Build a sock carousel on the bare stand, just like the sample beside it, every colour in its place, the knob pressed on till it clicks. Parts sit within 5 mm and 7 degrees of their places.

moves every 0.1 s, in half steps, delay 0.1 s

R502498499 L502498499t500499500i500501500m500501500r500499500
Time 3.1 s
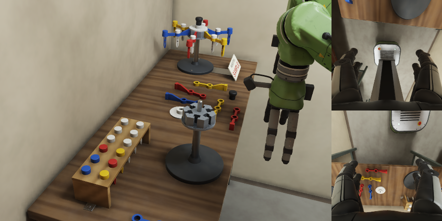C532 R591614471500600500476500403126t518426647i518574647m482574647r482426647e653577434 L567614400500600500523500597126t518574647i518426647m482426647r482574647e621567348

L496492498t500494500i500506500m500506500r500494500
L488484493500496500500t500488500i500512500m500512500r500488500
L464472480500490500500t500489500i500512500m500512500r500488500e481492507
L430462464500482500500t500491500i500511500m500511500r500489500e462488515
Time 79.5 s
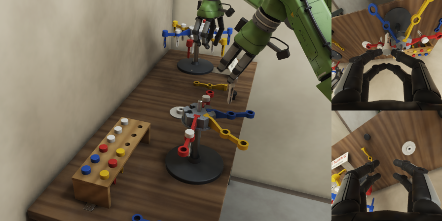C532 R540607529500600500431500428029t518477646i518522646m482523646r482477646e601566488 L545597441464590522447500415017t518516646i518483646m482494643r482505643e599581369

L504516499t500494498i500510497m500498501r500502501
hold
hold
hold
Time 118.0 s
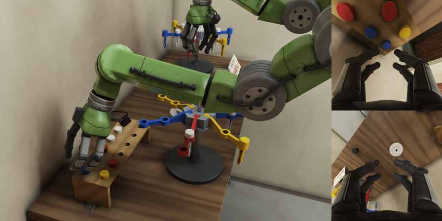C532 R530607512500600500414500448029t518477646i518523646m482523646r482477647e599566483 L453639401463591480546499411031t518523647i518477646m482477646r482523647e550580391

L503510500
L503504500
hold
hold
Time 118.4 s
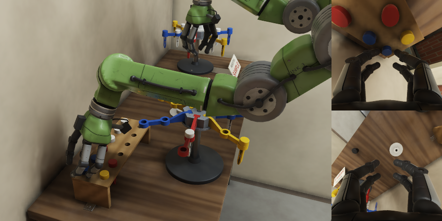C532 R530607512500600500414500448029t518477646i518523646m482523646r482477647e598566483 L453641401463591481546500411031t518524647i518477646m482477646r482523647e551580391

hold
L502502499t500496500i500503500m500503500r500496500
L500502497t500491500i500509500m500509500r500491500
Lt500488500i500511500m500511500r500488500
Lt500494500i500505500m500505500r500495500
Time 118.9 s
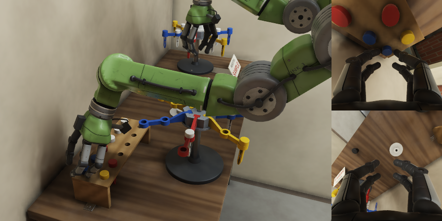C532 R530607512500600500414500448029t518477646i518523646m482523646r482477647e598566483 L453641401463591481546500411021t518518647i518481646m482481647r482518647e550580391

Lt500495497i500507497m500506497r500493497
Lt500491495i500515493m500511494r500489494
Lt500487494i500520491m500515493r500485492
Lt500488495i500518493
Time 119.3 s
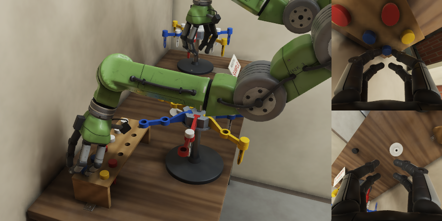C532 R530607512500600500414500448029t518477646i518523646m482523646r482477647e598566483 L452641401463591481546500411017t518517646i518483646m482492643r482507643e550580391

L502498499t500486495i500519493m500509497r500491497
hold
L502494499t500488496i500516494m500505498r500494498
L503484500t500493498i500510497m500499500r500499500
L503460500t500495498i500508498m500498501r500502501
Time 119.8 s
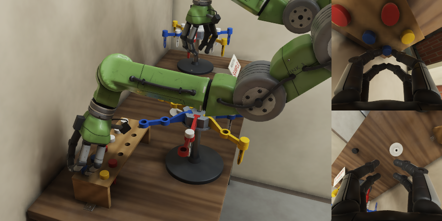C532 R530607512500600500414500448029t518477646i518523646m482523646r482477647e598566483 L453641401463591481545500411017t518516646i518483646m482493643r482505643e550580391

L503436500
L503412500t500493498i500510497m500501500r500500499
L508398504500506500500t500492497i500512496m500503499r500497499
L523390515500520500500t500490497i500514495m500505498r500495498
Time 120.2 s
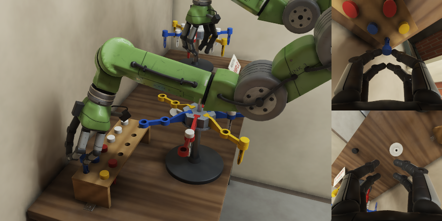C532 R530607512500600500414500448029t518477646i518523646m482523646r482477647e598566483 L453630401462591481545500411018t518517646i518483646m482492644r482507644e551579391

L544392530500536500500t500489495i500516493m500506497r500494497
L567396548499554498500t501488495i500518493m500508496r500493496
L584406560499568498500t501486494i500520491m500509495r500491495
L591426567499578498500i500520492m500509496r500492496
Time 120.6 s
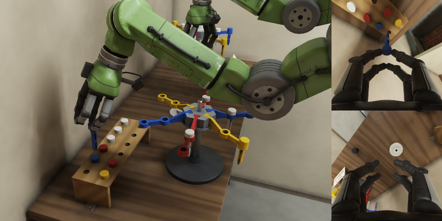C532 R530607512500600500414500448029t518477646i518523646m482523646r482477647e598566483 L463605409458590493517500401017t518516646i518483646m482493643r482505642e558579391

L592452569499580498500
L584476565499574498500
L574494557502566499500
L555504542502550499500
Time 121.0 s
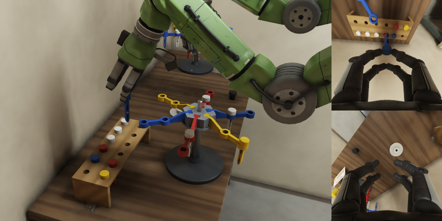C532 R530607512500600500414500448029t518477646i518523646m482523646r482477647e598566483 L480597423460590514465499406017t519516646i518483646m482493643r482505642e567581389

L537508527500534497500
L522516513499518498500t499489496i500516494m500506498r500495498
L512520506500508500500t499493497i500510496m500500501r500500501
L506514501t500494498i500508497m500498501r500502501
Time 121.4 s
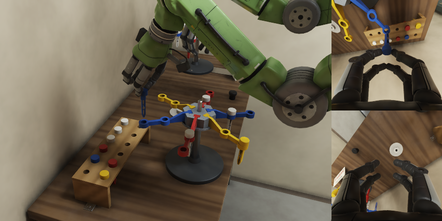C532 R530607512500600500414500448029t518477646i518523646m482523646r482477647e598566483 L487599428464591522446499416017t519516646i518483646m482493643r482505643e571582388

L502504499
Lt500494498i500509497
L502500499
hold
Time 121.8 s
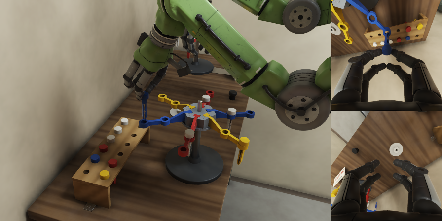C532 R530607512500600500414500448029t518477646i518523646m482523646r482477647e598566483 L487601428464591523446500416018t518516646i518483646m482491644r482507644e571583388

hold
hold
L497502500502500496500
L493508498502500493500
L496514498
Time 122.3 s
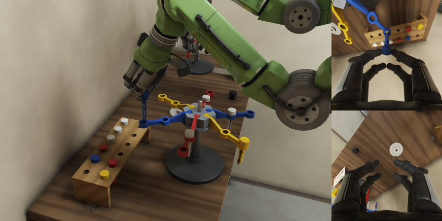C532 R530607512500600500414500448029t518477646i518523646m482523646r482477647e598566483 L487601429466591523446501416018t518516646i518483646m482491644r482507644e570582388

L500522500
L504534499
L504544499
L504548499
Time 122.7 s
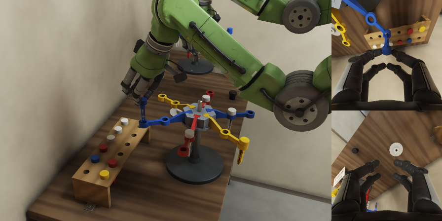C532 R530607512500600500414500448029t518477646i518523646m482523646r482477647e598566483 L486607429467592524446502416018t518516646i518483646m482491644r482507644e572584388

L504544499
L504532499
L504520499
L502508499
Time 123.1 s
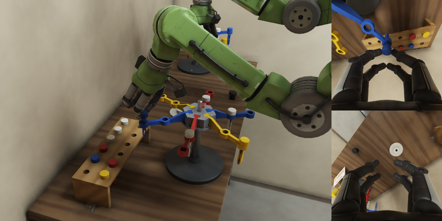C532 R530607512500600500414500448029t518477646i518523646m482523646r482477647e598566483 L487615429467591524446502416018t518516646i518483646m482491644r482507644e574586387

hold
hold
hold
R506498505 L502504499t500497499i500505499
R516498515 L503510500t500501500i500501500
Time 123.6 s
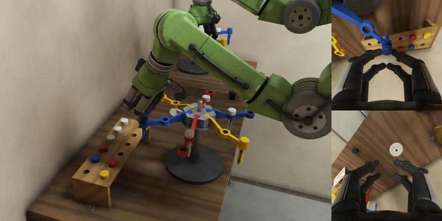C532 R530607512500600500414500448029t518477646i518523646m482523646r482477647e598566483 L487616428467591524446502416018t518516646i518483646m482491644r482507644e574586386

R536498538 L503510500i500499500m500499500r500501500
R557498565 L503506500t500502500i500498500m500498500r500502500
R576500588 Lt500502500i500498500m500497500r500503500
R589500601 Lt500503499i500497499m500496500r500504500
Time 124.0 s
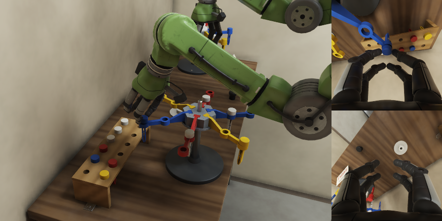C532 R538607522500600500414500448029t518477646i518523646m482523646r482477647e603566485 L487618429467591524446502416022t518519647i518481647m482490644r482508643e575587386

R593498608 L502492499t500504500i500495500m500490502r500511502
R592500606 L500480497500498500500i500497500m500490502r500512502
R589498601 L494462492500492500500m500491502r500510502
R580498593 L487452485500482500500t500501500m500494501r500506501
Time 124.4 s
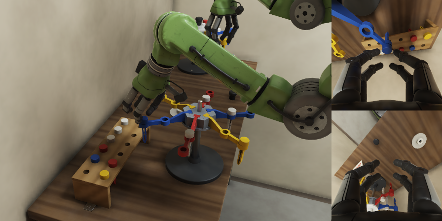C532 R554607541499600499414499448029t518477646i518523646m482523646r482477647e607565489 L487617429467591524446502416029t518522647i518477646m482483645r482517645e574586386

R562498571 L472468468500464500500r500503501
R541500547 L456496453498444501500r500502501
R523500521 L444536440498430501500
R508498507 L438564436498426504500
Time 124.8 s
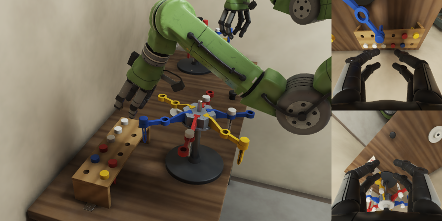C532 R568607557500600499414499448029t518477646i518523646m482523646r482477647e609564495 L479612421461591512474502403030t518523647i518477646m482477646r482523646e569585388

L445588441497434502500
R502496499 L457598455497446502500
L474596472498466504500
L492586486500484503500
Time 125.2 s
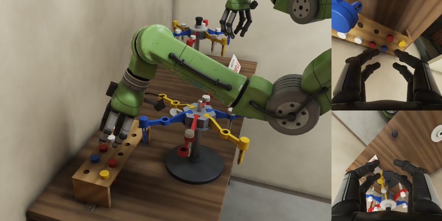C532 R568607557500600500414500448029t518477646i518523646m482523646r482477647e609564495 L469630410460591493517500401030t518523647i518477646m482477646r482523647e566586389

L501562494
L503538498
L502516499
L502506499
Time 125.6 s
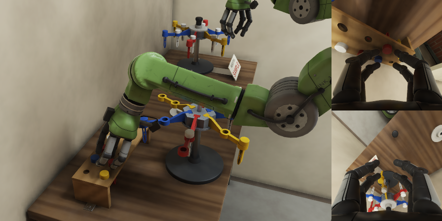C532 R569607558500600500414500448029t518477646i518523646m482523646r482477647e609564495 L468641409459591491521500402030t518523647i518477646m482477646r482523647e566587388

L502502499500500500500i500499500
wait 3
Li500498501
R501498494
hold
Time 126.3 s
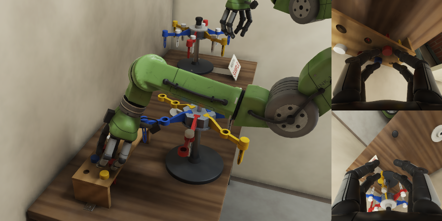C532 R568607557500600500414500448029t518477646i518523646m482523646r482477647e609564495 L468641409459591491521500402030t518523646i518477646m482477646r482523647e566587388

hold
Lt501501500
hold
Lt500498500i500501501m500502500r500497500
L502502496t500492500i500507500m500507500r500492500
Lt500489500i500511500m500511500r500488500
